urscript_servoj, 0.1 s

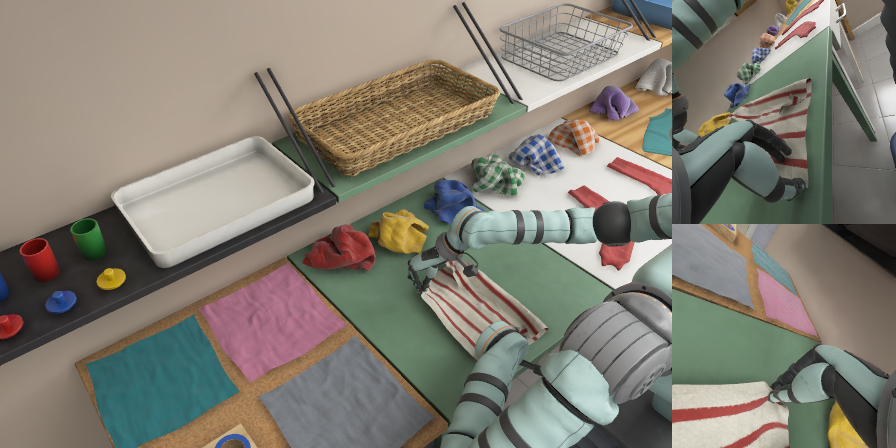R joints 57 6 -49 67 51 -67 32, 534 107 47, 0 0 -100, 71 71 0, 0, tips 12 33 106, 16 43 106, 3 40 105. L joints 11 46 -47 131 39 -70 40, 304 113 14, 1 -1 -100, -71 71 -1, 33, tips 12 -16 104, 18 -62 105, 3 -62 106. Torso joints 238. Base. Camera -129 776 1028, 63 -43 -65, -58 -81 -4
servoj([1.0023, 0.0992, -0.8536, 1.1675, 0.8928, -1.1734, 0.5628]) # right
rq_move(255) # right
set_thumb([0.012, 0.033, 0.106]) # right
set_index([0.016, 0.043, 0.106]) # right
set_middle([0.003, 0.040, 0.105]) # right
servoj([0.1987, 0.8029, -0.8286, 2.2915, 0.6757, -1.2226, 0.6989]) # left
rq_move(151) # left
set_thumb([0.012, -0.016, 0.104]) # left
set_index([0.018, -0.062, 0.105]) # left
set_middle([0.003, -0.062, 0.106]) # left
set_torso([0.238])
set_base([0.000, 0.000, 0.0000])

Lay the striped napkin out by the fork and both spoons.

set_thumb([0.014, 0.050, 0.100]) # right
set_index([0.016, 0.032, 0.102]) # right
set_middle([0.003, 0.036, 0.103]) # right
servoj([0.1990, 0.8043, -0.8286, 2.2856, 0.6751, -1.2150, 0.6946]) # left
set_thumb([0.013, -0.016, 0.104]) # left
set_middle([0.003, -0.062, 0.105]) # left
set_base([0.000, 0.000, -0.0001])
